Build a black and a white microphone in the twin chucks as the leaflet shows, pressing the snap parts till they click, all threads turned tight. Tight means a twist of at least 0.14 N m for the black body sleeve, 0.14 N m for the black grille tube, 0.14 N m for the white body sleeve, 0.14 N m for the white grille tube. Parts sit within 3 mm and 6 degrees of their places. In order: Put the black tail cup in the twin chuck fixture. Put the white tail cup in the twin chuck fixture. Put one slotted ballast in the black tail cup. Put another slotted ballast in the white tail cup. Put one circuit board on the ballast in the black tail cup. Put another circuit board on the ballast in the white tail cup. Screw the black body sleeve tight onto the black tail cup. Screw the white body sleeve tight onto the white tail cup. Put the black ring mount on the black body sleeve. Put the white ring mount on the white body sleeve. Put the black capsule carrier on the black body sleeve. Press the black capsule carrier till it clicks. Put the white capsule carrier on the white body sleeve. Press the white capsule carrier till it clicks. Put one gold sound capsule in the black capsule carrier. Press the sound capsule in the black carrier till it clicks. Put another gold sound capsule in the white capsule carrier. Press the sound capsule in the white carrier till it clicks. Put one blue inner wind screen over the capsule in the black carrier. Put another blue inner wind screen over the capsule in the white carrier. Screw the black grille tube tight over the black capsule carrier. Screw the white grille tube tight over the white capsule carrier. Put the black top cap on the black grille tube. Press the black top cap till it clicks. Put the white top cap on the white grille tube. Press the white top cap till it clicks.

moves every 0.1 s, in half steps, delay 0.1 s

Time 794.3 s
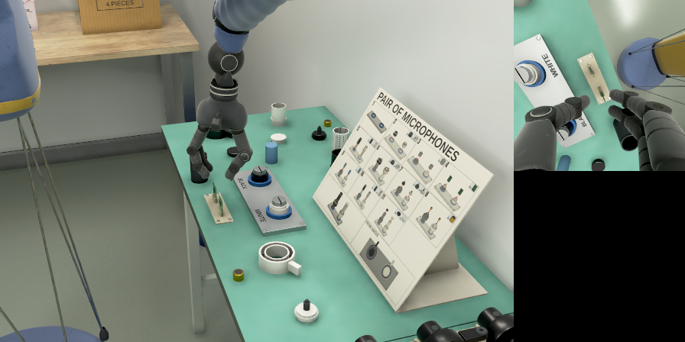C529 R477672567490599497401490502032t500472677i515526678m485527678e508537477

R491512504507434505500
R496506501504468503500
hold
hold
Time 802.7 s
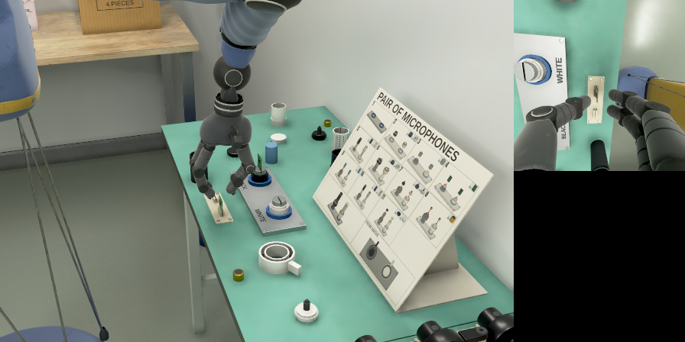C529 R480675553489599497404488473026t500475677i515524678m485524678e503538463

R498530502t500505500m500494500e503516507
R498526502500500500500t500505500i500495500m500494500
R498518500t500505500i500495500m500494500
R498508500t500505500i500495500m500494500
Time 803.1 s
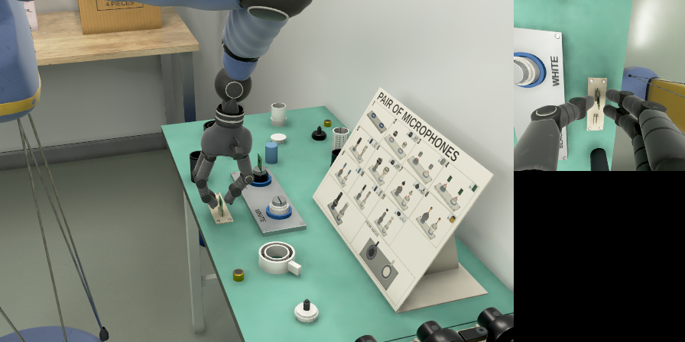C529 R480681553488599496405488472013t500482677i515518678m485516679e504541464

R498502502t500505500i500495500m500494500
Rt500505500i500495500m500494500
R498498502t500505500i500495500m500494500
Rt500505500i500495500
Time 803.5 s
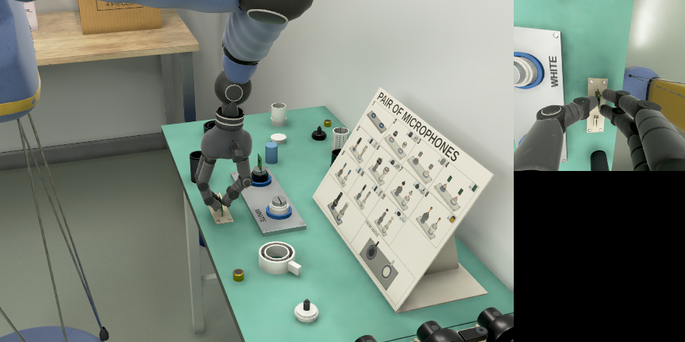C529 R480682553488599497405488472001t500487677i515512678m485510679e504542464

R498496502t500500499i500495500m500499499
R498484502t500507497i500496498m500493497
R500470500t500519490i500487493m500483492
R508456501t500531482i500479488m500475487
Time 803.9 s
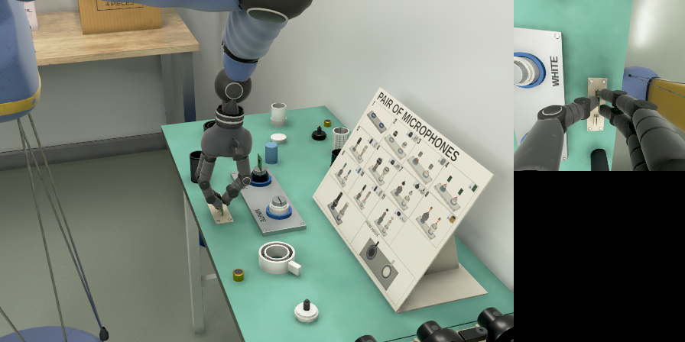C529 R480679553488599497405488472000t500488676i515509678m485508678e504540463

R520446500t500533480i500477487m500473485
R551446499t500531481i500477488e491462484
R580452498e491462484
R594462497e492472486
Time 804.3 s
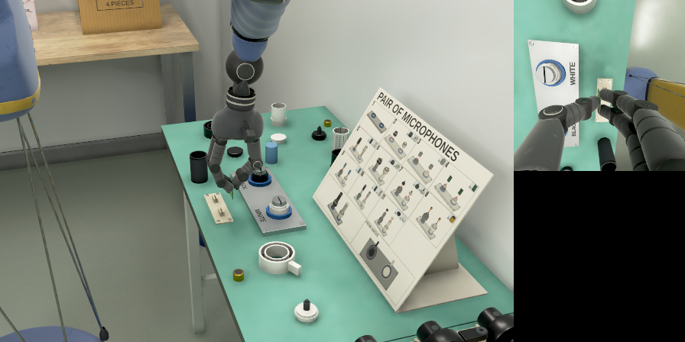C529 R491668553488599497405488472000t500490676i515509677m485508678e502532460

R594474495e495484493
R582484496e498490498
R563496499e503498507
R541508499
